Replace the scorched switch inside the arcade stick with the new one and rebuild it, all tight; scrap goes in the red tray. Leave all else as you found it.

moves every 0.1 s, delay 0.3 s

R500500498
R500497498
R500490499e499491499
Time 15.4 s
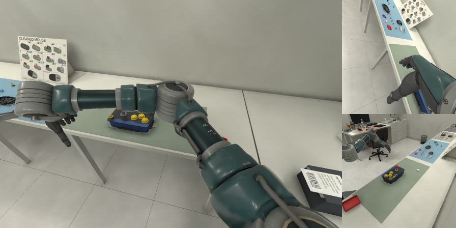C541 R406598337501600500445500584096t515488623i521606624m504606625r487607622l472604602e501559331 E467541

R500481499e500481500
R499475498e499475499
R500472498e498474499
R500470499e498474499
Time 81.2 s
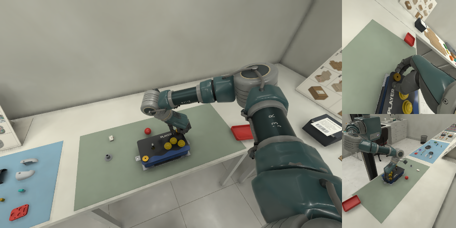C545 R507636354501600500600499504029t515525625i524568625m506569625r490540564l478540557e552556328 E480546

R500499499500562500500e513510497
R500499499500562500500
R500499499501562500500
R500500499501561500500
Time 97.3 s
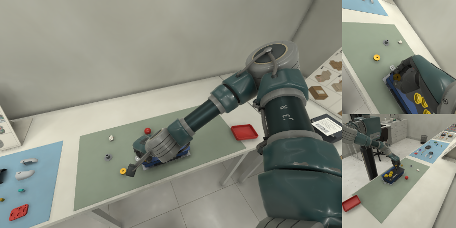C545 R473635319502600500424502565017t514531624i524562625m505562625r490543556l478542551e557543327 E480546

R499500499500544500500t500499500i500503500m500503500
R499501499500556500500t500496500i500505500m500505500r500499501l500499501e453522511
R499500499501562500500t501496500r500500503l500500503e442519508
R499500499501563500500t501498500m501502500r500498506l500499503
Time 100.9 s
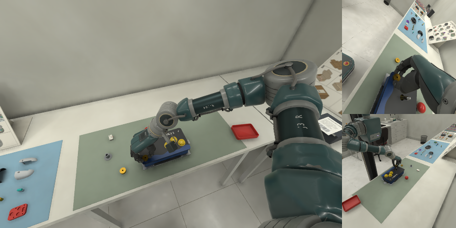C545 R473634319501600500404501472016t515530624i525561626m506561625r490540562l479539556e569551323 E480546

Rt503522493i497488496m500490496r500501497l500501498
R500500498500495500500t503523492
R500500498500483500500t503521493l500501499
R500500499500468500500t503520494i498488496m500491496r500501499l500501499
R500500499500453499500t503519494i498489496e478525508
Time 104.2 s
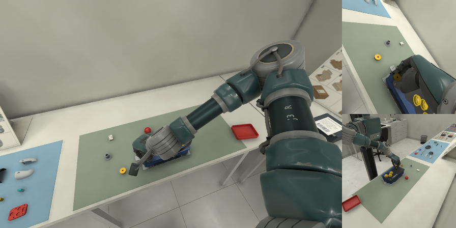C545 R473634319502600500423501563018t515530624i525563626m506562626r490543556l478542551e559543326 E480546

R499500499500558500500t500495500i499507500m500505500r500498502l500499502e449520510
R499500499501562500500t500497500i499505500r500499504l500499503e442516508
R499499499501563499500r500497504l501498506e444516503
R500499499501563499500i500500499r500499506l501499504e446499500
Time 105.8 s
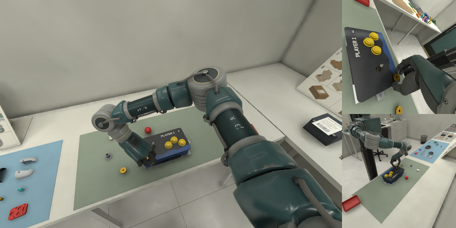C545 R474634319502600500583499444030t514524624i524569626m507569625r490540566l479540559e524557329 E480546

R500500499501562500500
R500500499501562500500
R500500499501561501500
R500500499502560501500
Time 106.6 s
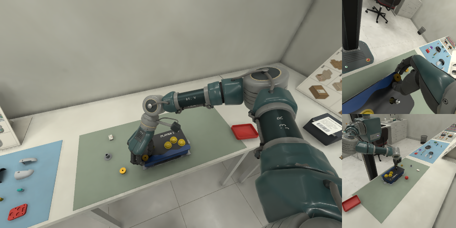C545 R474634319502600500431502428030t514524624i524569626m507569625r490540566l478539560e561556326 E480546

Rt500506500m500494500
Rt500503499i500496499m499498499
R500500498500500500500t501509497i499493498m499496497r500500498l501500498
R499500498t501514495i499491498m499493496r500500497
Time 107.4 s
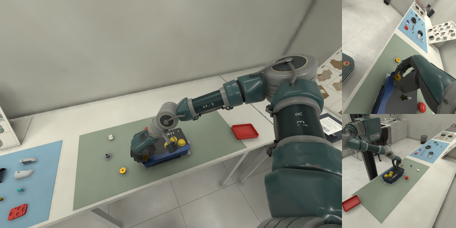C545 R474634319501600500404501472018t515530624i524563625m506563625r490540564l479539558e567548324 E480546

R498499499r500500497l500500498
hold
Rt501512496r500501497l500501498
Rt502514496i499494498m500495498l500501498
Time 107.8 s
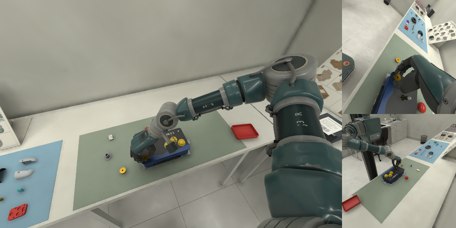C545 R473634319501600500404501472018t515530624i523562625m506562625r490540559l479540554e567548324 E480546

Rt502517495i499493498m500493497l500501498
R499499499500491500500r500501499
R499499499500477500500l500501499
R499499499500461500500r500501499
R499499498500450499500t500514496m500495498r500501499
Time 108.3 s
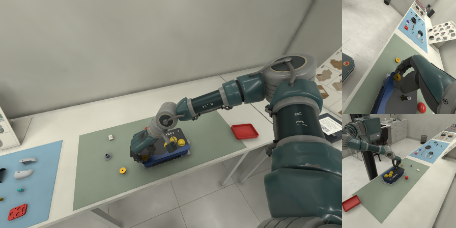C545 R473634319501600500404501472017t515530624i523562625m506562625r490541557l478541552e567548324 E480546

R499499498499442499500t500516495m500493498
R499499498499439500500
R499499498499438500500m500493497
R499499498500438500500
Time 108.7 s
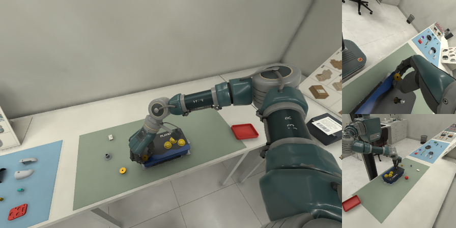C545 R473634319501600501428501430017t516530624i523563625m506562625r490542556l478542551e561556326 E480546

R499499498500437499500
R500499498500437499500e451493500
R500499498501438499500
R500499498501438499500
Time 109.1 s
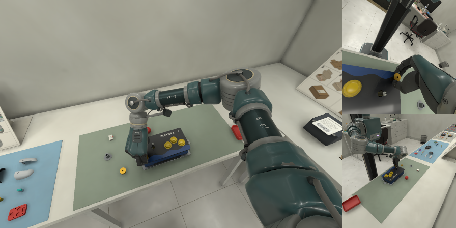C545 R473634319500600500506500400017t516530624i523563625m507562625r490543556l478542551e542559329 E480546

R500499499501437499500
R500499499501437499500
R500499499501438499500t498516495e485483497
R500499499501438499500
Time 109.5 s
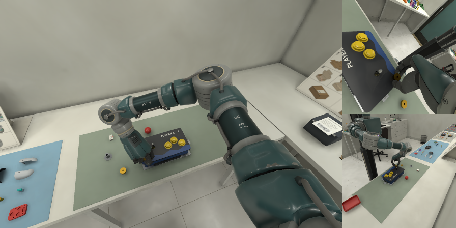C545 R474634319500600499581499441017t516530624i523563625m507562625r490543556l478542551e525557329 E480546

R499499499500437500500
R499499499500437500500
R500499499500437500500e514475500
R500499499501437500500
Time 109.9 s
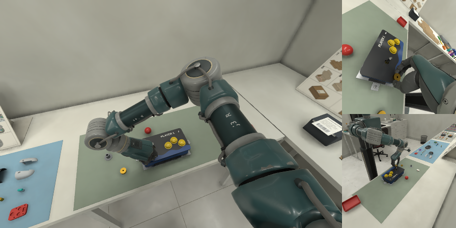C545 R474634319501600499597499524017t515531624i523563625m507562625r490543556l478542551e518551328 E480546

R499499499500438500500
R499499500500438500500
R500499499499438500500e556493500
R500499499499438500500e570503498
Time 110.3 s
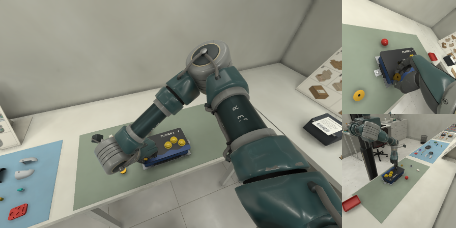C545 R474634319502600500542500591017t514531624i523563625m507563625r490543556l478542551e523542328 E480546

R500499499500445500500e566509495
R500499499500456501500t502515496e556511493
R500499499500472500500t501507498i500496499m500497499e539513494
R499499499500487500500t499500500i499500500m500501500e521513496
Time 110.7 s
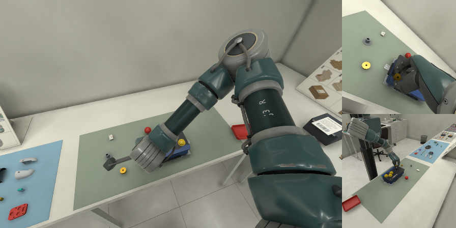C545 R474634319502600499458502591017t513531624i523562625m507563625r490543556l478542551e544538328 E480546

R499499499500505500500t499499500i500501500e509517500
R499499499500521501500t499499500i500502500m500502500
R500500499500538501500t500499500i500502500m500502500
R499501499500552500500t500497500i500503500m500503500
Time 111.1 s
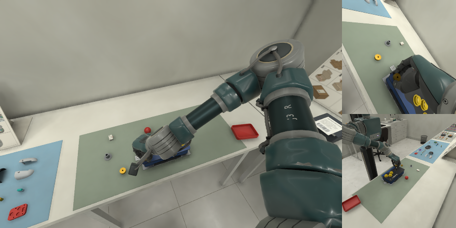C545 R473634319502600500423501563019t514530624i524563626m507564625r490543556l478542551e559542326 E480546

R499500498500560500500t500496500i500503500m500503500e445520509
R499500499501562499500r500499502l500499501e442517506
R499500499501562499500t501499500r500497503l500500503e444509502
R500500498501562499500i500501500m500501500r500498506l500499504
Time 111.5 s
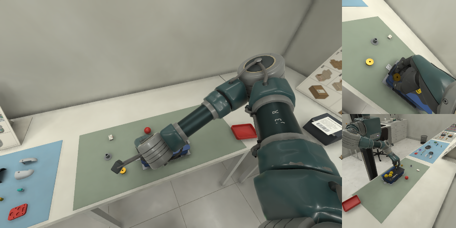C545 R473634319501600499460501592024t513527624i523566626m507566626r490543556l478542551e551551329 E480546

R500499498501563499500r500499504l501497504
R500500498501563499500t501500500r500500503l501498505
R499500499501562500500r500500502e470479497
R499500499500561500500r500500502
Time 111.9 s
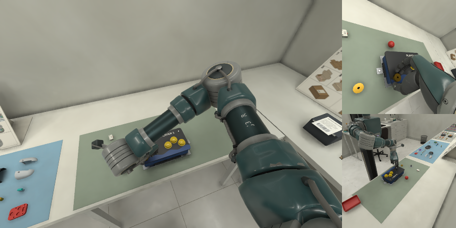C545 R474634319501600500545500590029t514525624i524568626m507569626r490540559l478541554e530557330 E480546

R499497500501562500500r500500502l500500501e489479499
R501501498500562500500r500500502e502496501
R500498500501562500500r500500502
R500500500501562501500e521502504
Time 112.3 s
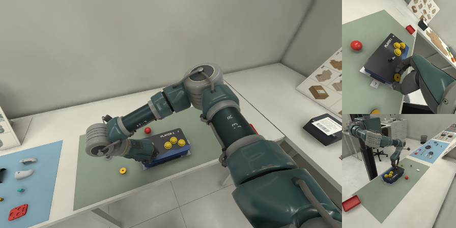C545 R474634319501600500599499512029t515525624i524569626m507569626r490540564l479539559e520556329 E480546

R500500500501562501500
R500499500501562501500
R500499499500562501500
R500500499500561501500
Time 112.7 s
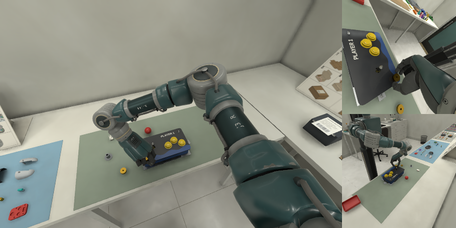C545 R474634319501600500579499439029t515525624i524569626m507569626r490540566l478539559e524556329 E480546

R500500499501561500500
R500500499501562500500
R500499500501561501500
R500500499502560501500
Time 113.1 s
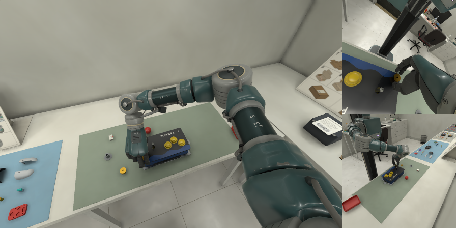C545 R474634319502600500504500400029t515525624i524569626m507569626r490540566l478539559e541557330 E480546

R499499498502554501500t500505500i500494500m500494500
R499499498501544502500
R499499498501529502500t500505500i500494500m500494500
R499499498501514501500t500505500i500499500m500494500
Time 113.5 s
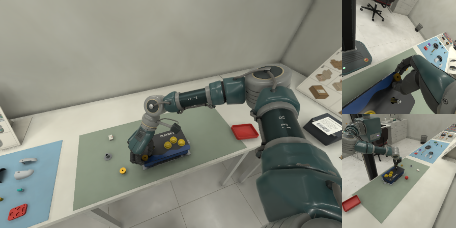C545 R474634319503600500426502432029t515525624i524569626m507569626r490540566l478539559e561555326 E480546

Rt501504499i500497499m499497499
Rt502511497i499495498m499495497r500501498l501500498
Rt503517494i499492497m499493496r500500497
Rt502517494l501501497
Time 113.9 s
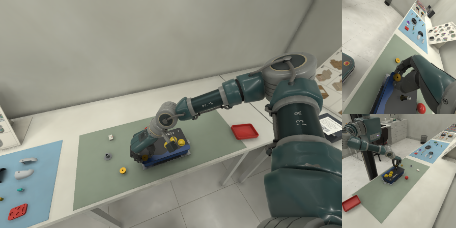C545 R473634319501600500404501471020t514529625i524563626m507563626r490540566l478539559e566547324 E480546

R500499498500498500500t502518495i498491498m500492497r500500497
R499499498500488499500t502517495r500500497l500500498
R499499499500475499500r500500497l500500498
R499500499499460499500i499490497r500500497l500500498
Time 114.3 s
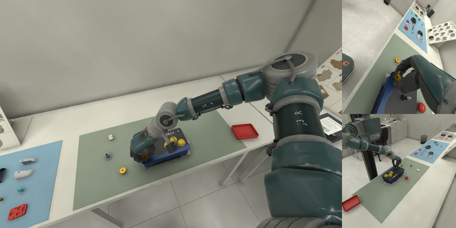C545 R473634319501600500404501472017t515530624i524562625m506562625r491540563l479539557e566547324 E480546

R500500498499449500500
R500499498499444500500r499501498l500501498
R500499498500443500500
R500500498500443500500
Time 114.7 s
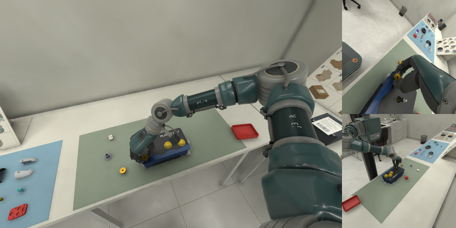C545 R473634319502600500418502443017t515531624i524562626m506562625r491540560l479540554e564553325 E480546

R500499498500443499500r500501498l500501499
R500499498500443499500e450497503
R500499498500443499500
R500499499500443499500t500517495r500502499
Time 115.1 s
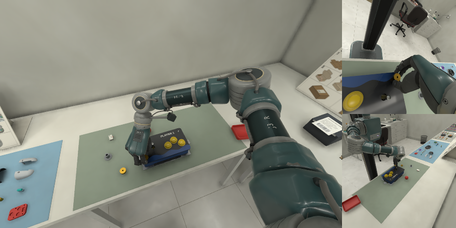C545 R474634319501600500483500401017t515530624i524562626m506562625r490541558l479541552e547558329 E480546

R500500499501443499500
R500499499501443499500
R500499499501443500500
R500499499500443500500e483486497
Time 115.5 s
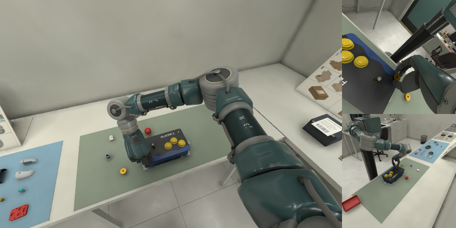C545 R474635319501600499559499420017t516530624i524562626m506561625r490542556l478542551e529558329 E480546

R500499499500442500500
R500499499501442499500
R499499499501444500500
R500499499500448500500e502480498
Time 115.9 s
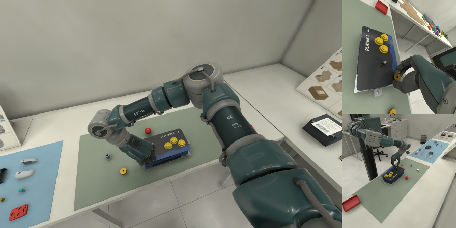C545 R474635319501600499599499487017t516530624i524562626m506561625r490543556l478542551e520554328 E480546

R500499499500453500500
R500498499500456500500
R499498499500458500500
R499498499500465500500
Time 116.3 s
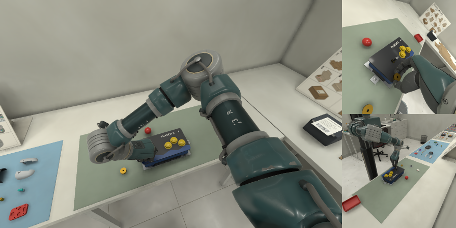C545 R474634319501600499579499561016t514531624i524562626m506562625r490543556l478542551e519546328 E480546

R500499498500473500500
R500499499500485500500
hold
hold
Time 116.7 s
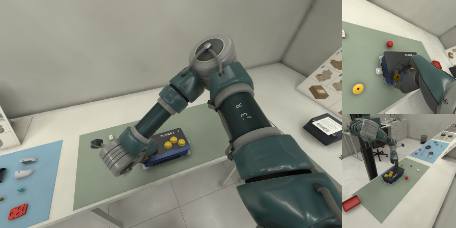C545 R474633319501600500533500595016t514531624i524562626m506562625r490543556l478542551e524539328 E480546

hold
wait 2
R500500499
hold
hold
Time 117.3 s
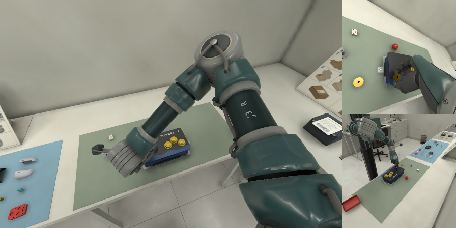C545 R474633319501600500520500598016t514531624i524562626m506562625r490543556l478542551e526538328 E480546

hold
R500495499
R499490499
R497486498t502517494i497490496
R493485496e494489498
R486489494
R478496492
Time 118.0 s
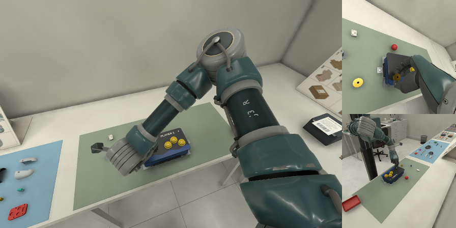C545 R474631319501600500520500598016t514531624i524562626m506562625r490543556l478542551e527537327 E480546

R469503488e477521500
R460505486e469527498
R454509483
R450511482
